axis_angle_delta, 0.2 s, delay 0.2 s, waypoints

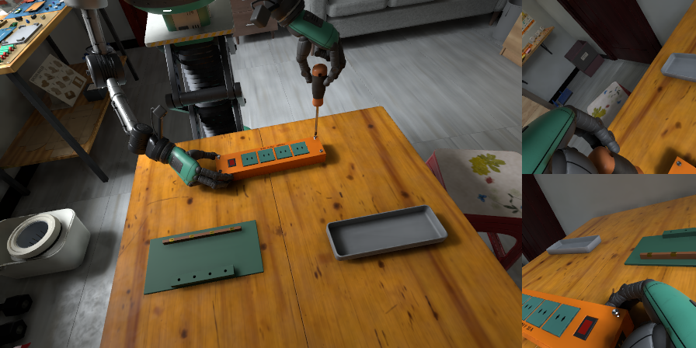R 468 48 704, -20 81 -55, 97 24 0, 68, tips 15 6 124, 23 90 125, 6 88 125, -10 43 56, -22 42 51. L 434 308 904, -3 5 -100, -39 -92 -4, 24, tips 14 -27 124, 23 -65 125, 6 -67 126, -10 -43 56, -21 -38 54. Base. Camera 961 143 1237, -64 0 -77, 13 99 -10

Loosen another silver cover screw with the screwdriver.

right position: 0.0 0.0 0.0; rotation: -0.43 0.86 0.28 0.1; gripper: 5.3; thumb: 0.3 2.9 -0.3; index: -0.1 -1.6 0.0; middle: 0.0 -1.7 -0.3; ring: 0.0 -0.1 0.0; little: 0.1 -0.1 0.1
left position: -0.4 -0.1 -0.1; rotation: -0.02 -0.01 -1.00 52.5; gripper: 1.0; thumb: 0.3 -2.7 -0.9; index: -0.1 1.1 -0.4; middle: -0.1 1.5 -0.6; ring: 0.1 0.1 0.0; little: 0.1 0.0 0.0
base: 0.0 0.0 0.0
